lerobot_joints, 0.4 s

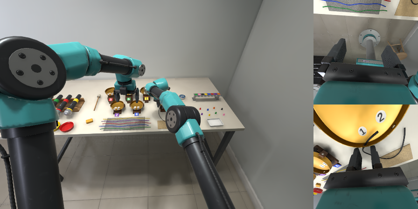R joints -22 78 38 -25 67 -131, 839 38 876, 14 -2 -99, -31 -95 -2, 26. L joints -14 29 94 -22 64 25, 627 210 1082, 0 0 -100, 0 -100 0, 94. Camera 56 7 1513, 78 6 -63, 8 -100 0
{"right_j1.pos": -22.3, "right_j2.pos": 77.8, "right_j3.pos": 37.6, "right_j4.pos": -24.7, "right_j5.pos": 67.3, "right_j6.pos": -131.0, "right_grip.pos": 27, "left_j1.pos": -14.5, "left_j2.pos": 28.9, "left_j3.pos": 93.8, "left_j4.pos": -21.7, "left_j5.pos": 64.1, "left_j6.pos": 25.2, "left_grip.pos": 100}

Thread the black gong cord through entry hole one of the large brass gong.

{"right_j1.pos": -22.3, "right_j2.pos": 77.7, "right_j3.pos": 37.5, "right_j4.pos": -24.7, "right_j5.pos": 67.5, "right_j6.pos": -131.0, "right_grip.pos": 27, "left_j1.pos": -14.5, "left_j2.pos": 28.9, "left_j3.pos": 93.8, "left_j4.pos": -21.6, "left_j5.pos": 64.1, "left_j6.pos": 25.2, "left_grip.pos": 100}
